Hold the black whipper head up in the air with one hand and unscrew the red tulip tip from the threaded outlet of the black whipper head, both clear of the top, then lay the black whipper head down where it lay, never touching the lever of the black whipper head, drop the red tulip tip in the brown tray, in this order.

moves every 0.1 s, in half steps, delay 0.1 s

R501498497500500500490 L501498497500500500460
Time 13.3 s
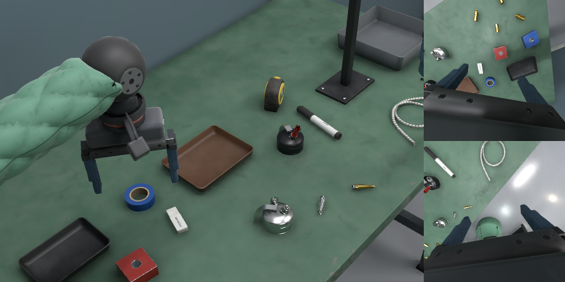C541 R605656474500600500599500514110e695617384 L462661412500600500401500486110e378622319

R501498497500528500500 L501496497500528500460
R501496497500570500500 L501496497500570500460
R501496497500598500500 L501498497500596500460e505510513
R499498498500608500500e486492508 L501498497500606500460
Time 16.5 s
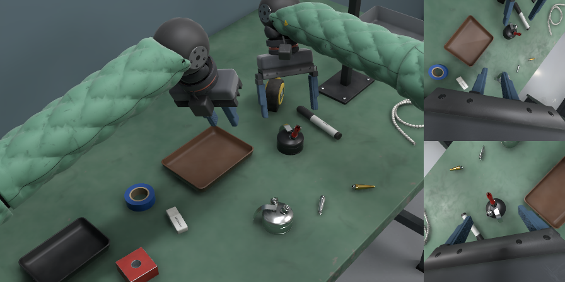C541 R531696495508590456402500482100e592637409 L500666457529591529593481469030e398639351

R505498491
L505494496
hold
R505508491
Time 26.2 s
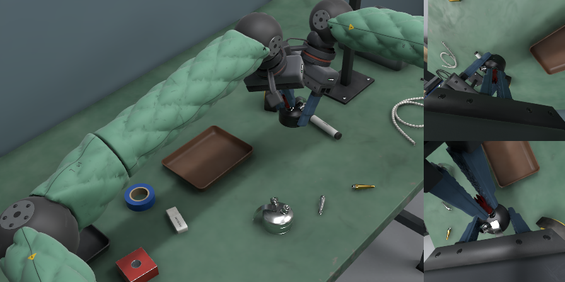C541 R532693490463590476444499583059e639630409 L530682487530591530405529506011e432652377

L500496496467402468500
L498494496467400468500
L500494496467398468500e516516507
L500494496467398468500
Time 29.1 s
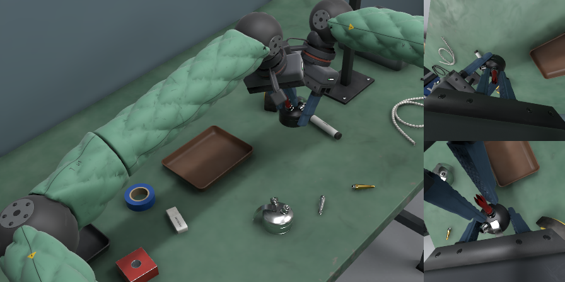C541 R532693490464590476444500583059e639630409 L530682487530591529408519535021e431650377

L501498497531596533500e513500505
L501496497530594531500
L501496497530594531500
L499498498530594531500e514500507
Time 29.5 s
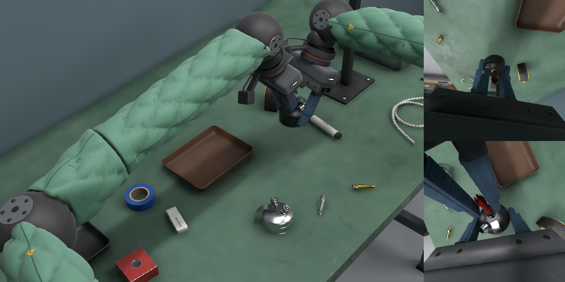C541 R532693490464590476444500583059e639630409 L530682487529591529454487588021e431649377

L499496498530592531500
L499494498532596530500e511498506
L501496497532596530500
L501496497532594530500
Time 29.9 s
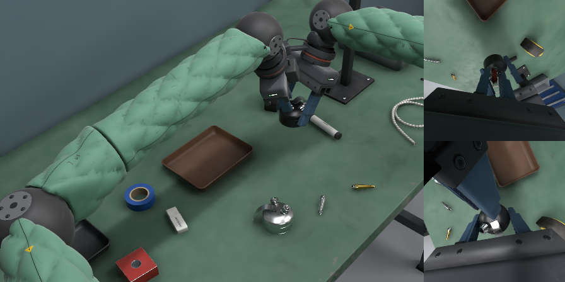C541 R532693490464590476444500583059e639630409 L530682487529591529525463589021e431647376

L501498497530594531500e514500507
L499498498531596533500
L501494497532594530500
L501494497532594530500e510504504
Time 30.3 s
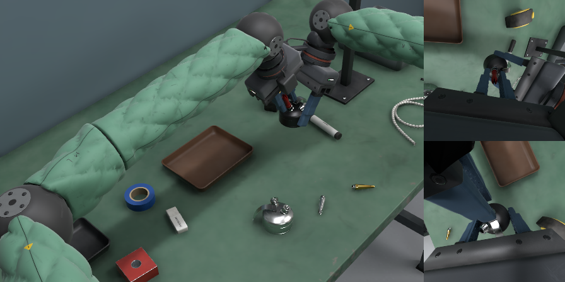C541 R532693490464590476444500583059e639631409 L530682487529591530582461540021e430646376

L500498496530594531500
L501496497530596531500
L501500497529588529500
L499496498518554518500e515502509
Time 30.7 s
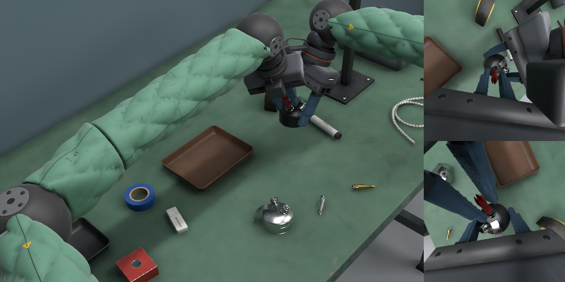C541 R532693490464590476444500583059e639630409 L530682487529591530593480470021e430645376

L501496497507520506500
L501494497
hold
L501496497500498500479
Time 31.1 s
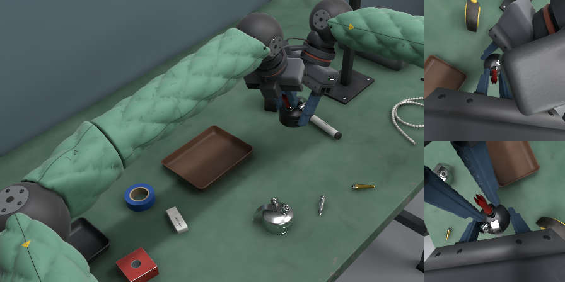C541 R532693490464590476444500583059e639630409 L530682487529591530591484461021e430644376

L501498497
hold
hold
L501496497497494499500
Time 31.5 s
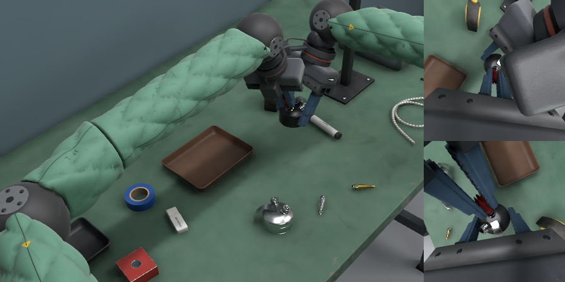C541 R532693490463590476444500583059e639630409 L530682487529591530591484462011e430644376

L499496498487462488500
L499496498477426475500
L499498498470408469500e513516505
L499498498470404469500
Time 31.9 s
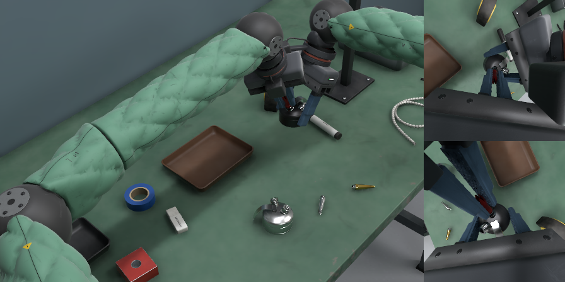C541 R532693490464590476444500583059e639630409 L530682487529591530594467509011e430645376

L499496498471406471500
L500498496469406472500e516512508
L499496498469408472500
L499496498470406469500
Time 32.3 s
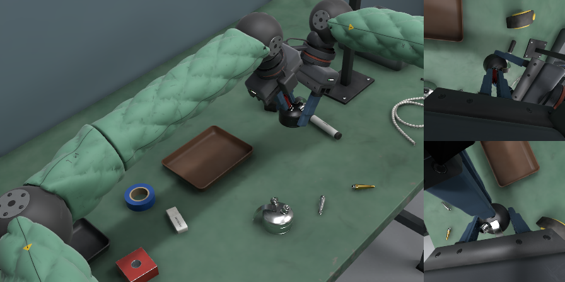C541 R532693490463590475444500583059e639631409 L530682487529591529556459572011e431646376

L499496498470404469500e516516508
L498498496468406470500
L499496498469406472500e516512507
L499498498469404472500
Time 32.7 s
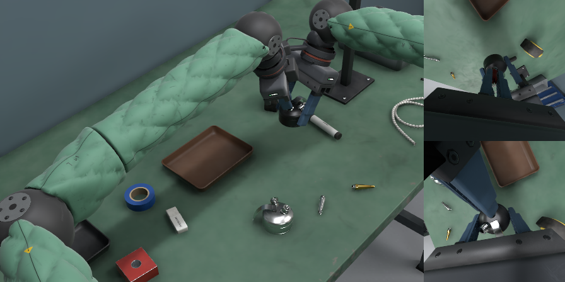C541 R532693490463590476444500583059e639630409 L530682487529591529475478594011e431648376

L499496498470406469500e517512510
L501496497470408469500
L498496496470406469500
L501496497468404470500e516516507
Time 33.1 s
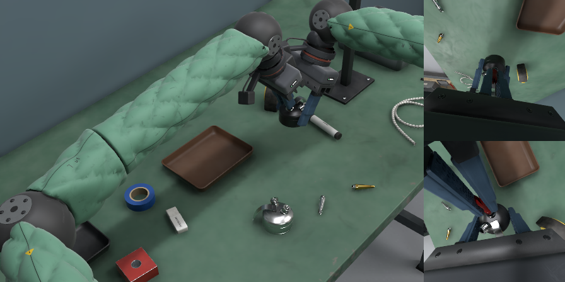C541 R532693490464590476444500583059e639630409 L530682487530591529423504564011e431650376

L499498498468404470500
L499496498470404469500
L499498498471406471500e516520507
L499496498471406471500
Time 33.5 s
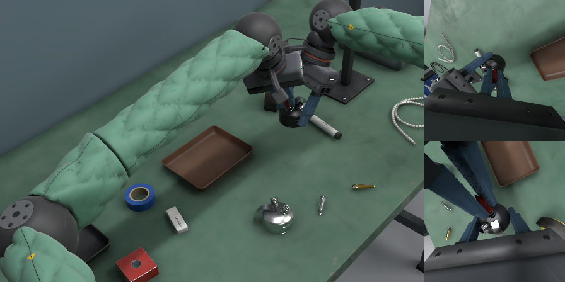C541 R532693490464590476444500583059e639630409 L530682487530591529405532496011e431652377

L499496498468404470500e516512507
L499496498470404469500
L499494498471408471500
L498496496470408469500e516516508
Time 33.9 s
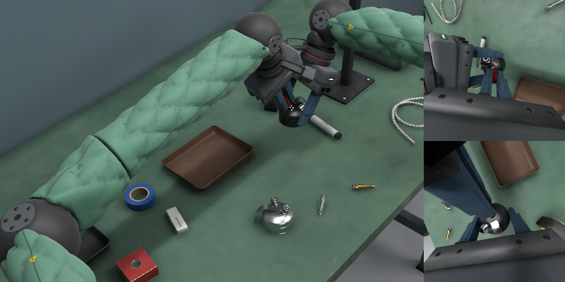C541 R532693490464590476444500583059e638630409 L530682487530591530442542430011e432654377

L498494496470406469500
L498494496471406471500
L499494498471406471500
L499494498471410471500e518518508
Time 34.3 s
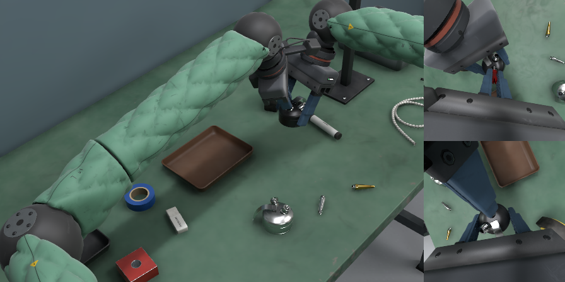C541 R532693490464590476444500583059e638630409 L530681487529591530511528405011e432656377

L498494496482444482500
hold
hold
hold
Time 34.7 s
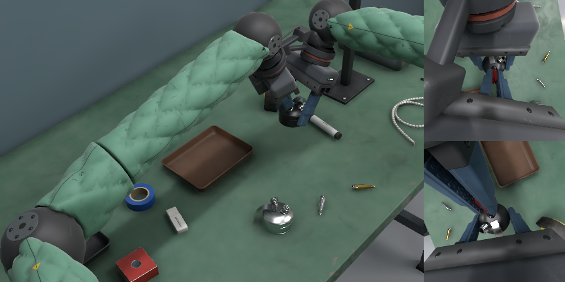C541 R532693490464590476444500583059e638630409 L530681487530591530537518409011e432657377

L499496498500500500510
hold
L501498497
L501498497503508503500
L501498497514540514500
L501496497525574524500e512492508
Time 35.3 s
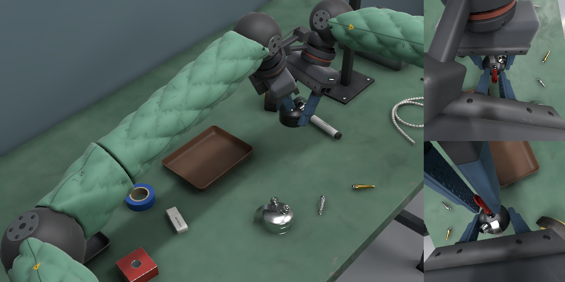C541 R533693490464590476444500583059e639630409 L530682487530591530532520407021e432657377

L501496497530592531500
L501496497530596531500
L501498497530594531500e511494506
L499496498532594530500
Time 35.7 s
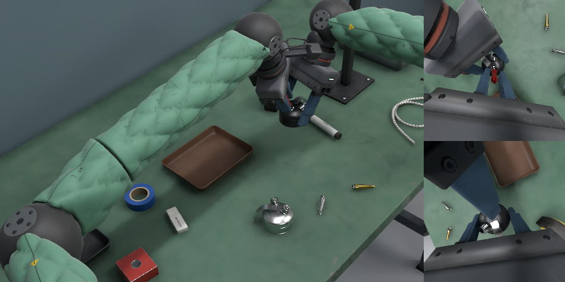C541 R533693490464590476444500583059e639630409 L530682487530591529463539416021e432654377

L499496498532596530500
L501498497530594531500
L501496497530594531500e515492509
L501496497530594531500
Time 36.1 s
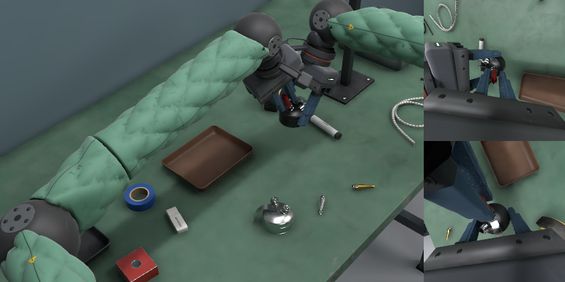C541 R532693490464590476444500583059e639630409 L530682487530591530412538472021e431652377

L499494498530596531500
L501498497530592531500e514498507
L499496498532594530500
L498496496530594531500
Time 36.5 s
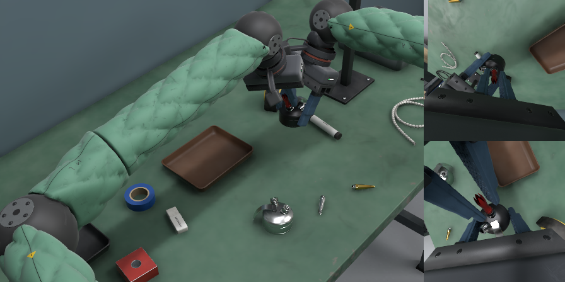C541 R532693490464590476444500583059e639630409 L530682487529591530411514543021e431649376

L500498496530594531500e514502507
L501496497530594531500
L499496498532596530500
L501496497530592531500e514500507
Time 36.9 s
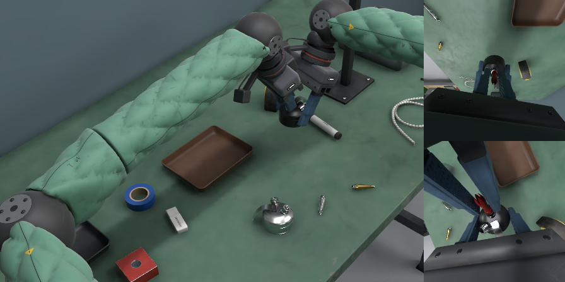C541 R532693490464590476444500583059e639630409 L530682487529591529462483591021e431648376

L501496497530594531500
L501494497530594531500e514498507
L499498498532596530500
L499496498532594530500
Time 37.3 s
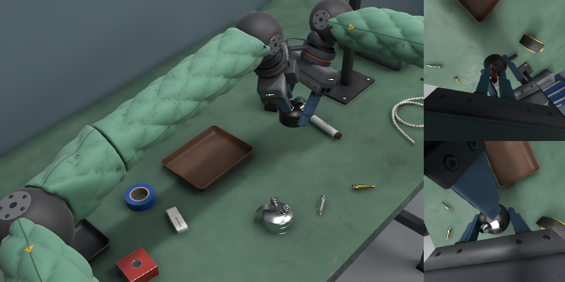C541 R532693490464590476444500583059e639630409 L530682487529591529533462586021e430646376

L501498497532596530500e515500509
L501498497530596531500
L501494497530594531500
L501496497532594530500
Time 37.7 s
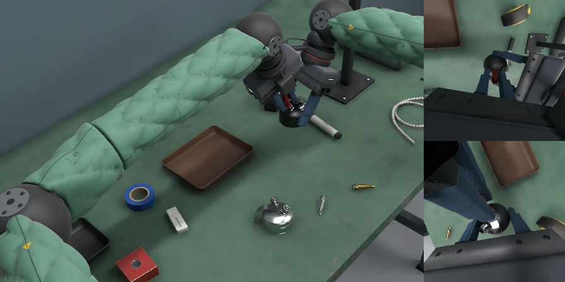C541 R532693490464590476444500583059e639630409 L530682487529591529586462533021e430645376

L501496497532596530500e515502509
L499498498529588529500
L499496498518554518500
L501496497507520506500
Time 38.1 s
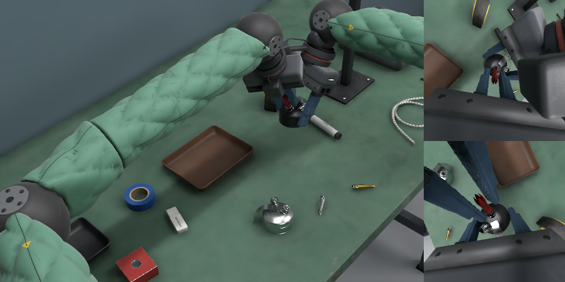C541 R532693490464590476444500583059e639631409 L530682487529591530592482466021e430644376

hold
hold
L501496497500498500479
hold
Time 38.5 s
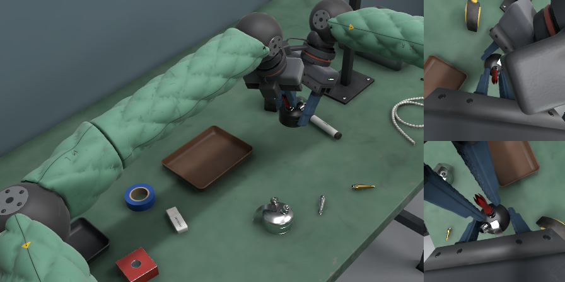C541 R532693490464590476444500583059e639631409 L530682487529591530591483462021e430644376

L501496497500500500500
hold
hold
hold
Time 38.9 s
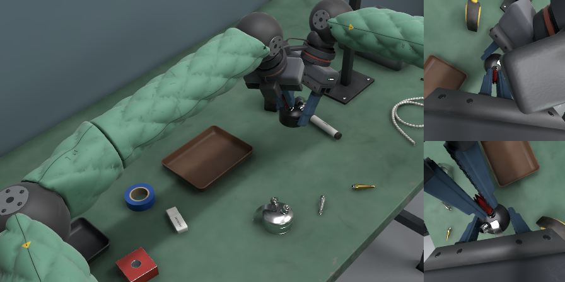C541 R532693490464590476444500583059e639631409 L530682487529591530591484462010e430644376

L499496498499494498500
L499496498488462487500
L499496498475426476500
L501498497471408471500e516514508
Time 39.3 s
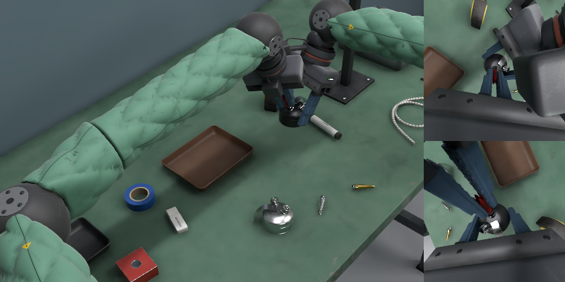C541 R532693490464590476444500583059e638631409 L530682487529591530596472490010e430645376

L501498497471406471500
L499496498470408469500e517512510
L499496498470404469500
L499496498471406471500
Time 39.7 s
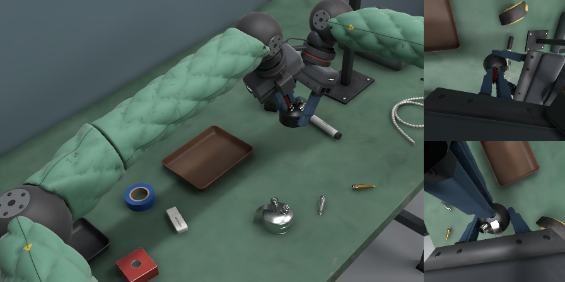C541 R532693490464590476444500583059e638631409 L530682487529591530569459560010e430646376

L499496498471406471500e516514508
L499498498470406469500
L499496498470406469500e517510510
L499498498468404470500
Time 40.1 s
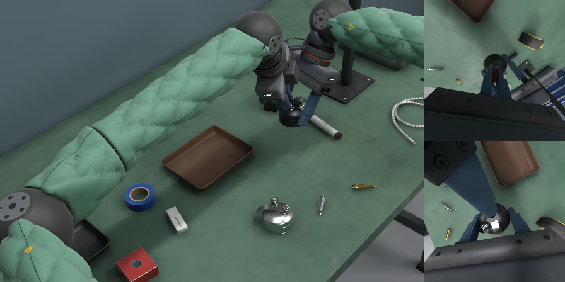C541 R532693490464590476444500583059e639631409 L530682487530591529503468595010e430647376

L499496498469406472500
L501498497470404469500e517512510
L499498498470406469500
L498496496469406472500
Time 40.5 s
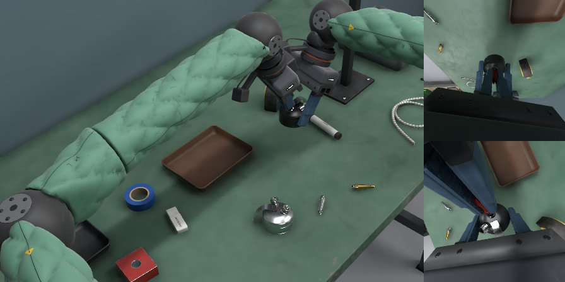C541 R532693490463590476444500583059e639631409 L530682487530591529436496577010e431648376

L499496498468404470500
L501496497471406471500e516514508
L499498498470406469500
L499496498470408469500
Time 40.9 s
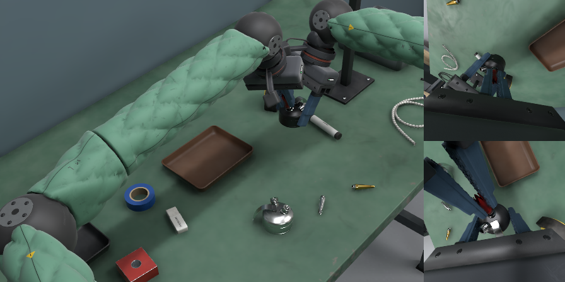C541 R532693490463590476444500583059e639631409 L530682487530591530405526515010e431650376

L499496498468404470500e516514507
L499496498468404470500
L498496496471406471500
L498496496471406471500e516516508
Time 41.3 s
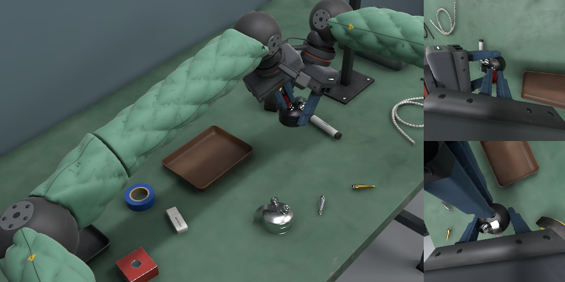C541 R532693490463590475444500583059e638631409 L530681487530591530428542444010e431653376

L499494498468406470500
L499494498468406470500
L498494496468402470500e516516507
L498494496470404469500
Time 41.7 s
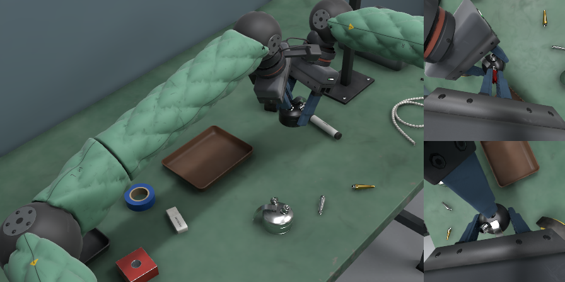C541 R532693490463590475444500583059e638631409 L530681487530591530493533406010e432655377

L498494496472412473500e516514507
L498494496482446483500
L498494496493478494500
hold
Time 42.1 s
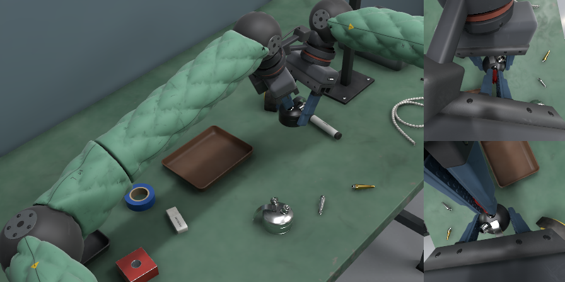C541 R532693490463590475444500583059e638631409 L530681487530591530537518409010e432656377

hold
L499496498501502502510
hold
L501498497
L501498497502506504500
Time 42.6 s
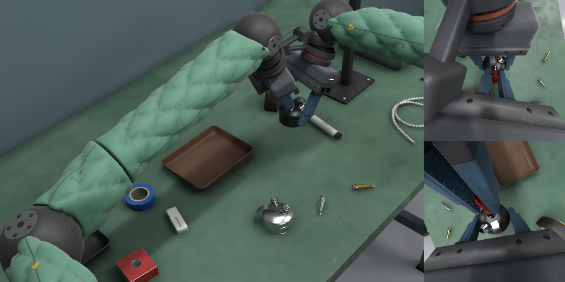C541 R533693490464590476444500583059e639631409 L530681487530591530537518409020e432656377

L501498497512538513500
L501496497525574524500e511498506
L501498497529590529500
L501496497530596531500e511492506
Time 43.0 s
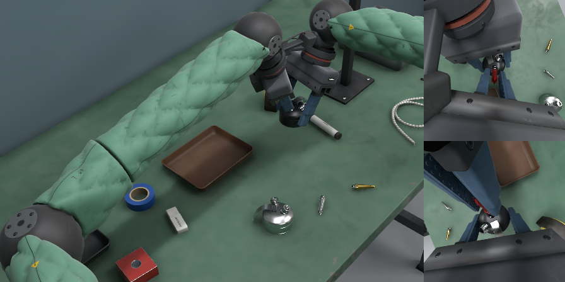C541 R533693490464590476444500583059e639631409 L530682487529591530500532405020e432655377

L501498497530596531500
L499494498532594530500
L499496498530594531500e510498504
L499496498530594531500
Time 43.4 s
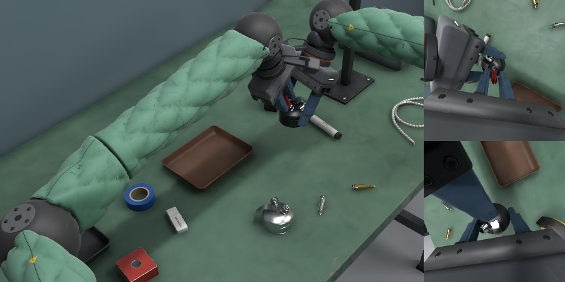C541 R532693490464590476444500583059e639631409 L530682487530591530432542440020e431652377

L501496497530594531500
L501498497530596531500e514498507
L501496497532596530500
L499496498532596530500
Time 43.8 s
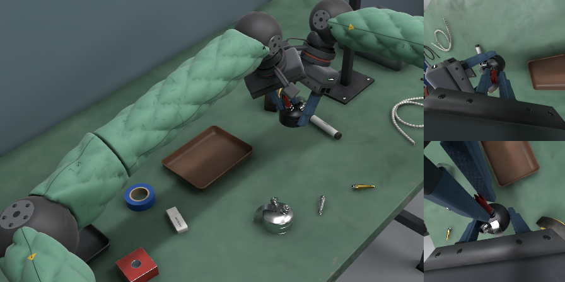C541 R532693490464590476444500583059e639631409 L530682487530591529404528509020e431650376

L500496496530592531500e514500507
L501496497530594531500
L501496497532596530500e515498509
L501498497533596532500
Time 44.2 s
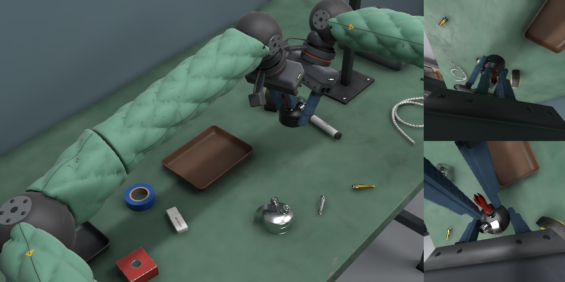C541 R532693490464590476444500583059e639631409 L530681487530591529431499572020e431648376

L499496498531594533500
L501496497530596531500e516502508
L501496497530594531500
L499496498532594530500
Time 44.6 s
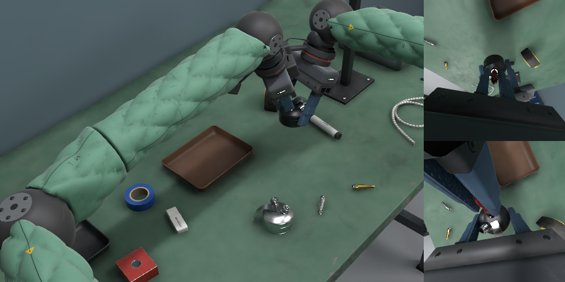C541 R532693490464590476444500583059e639630409 L530681487529591529497470595020e431647376

L500500496532594530500e511506506
L499498498532596530500
L499494498530596531500
L501494497530592531500e514502507
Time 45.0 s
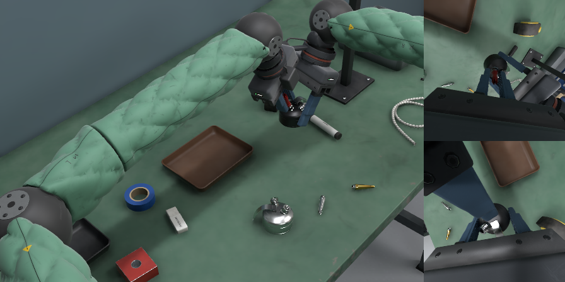C541 R532693490464590476444500583059e639631409 L530682487529591530565458563020e430646376

L501496497532592530500
L501496497532594530500e515504509
L501496497530596531500
L501496497529590529500e514504507
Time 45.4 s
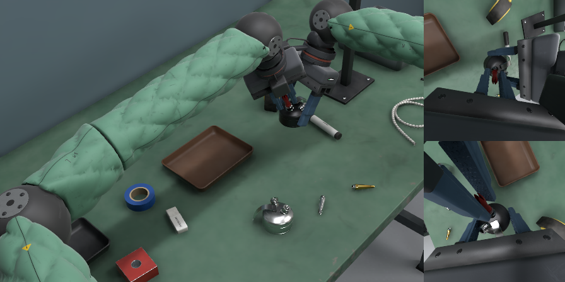C541 R532693490464590476444500583059e639631409 L530681487529591530596471496020e430645376

L501498497518554518500
hold
hold
L499496498500500500500
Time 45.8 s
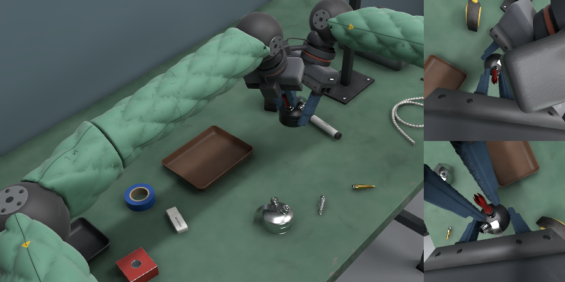C541 R532693490464590476444500583059e639631409 L530682487529591530591484462020e430644376

hold
hold
L501496497500500500480
hold
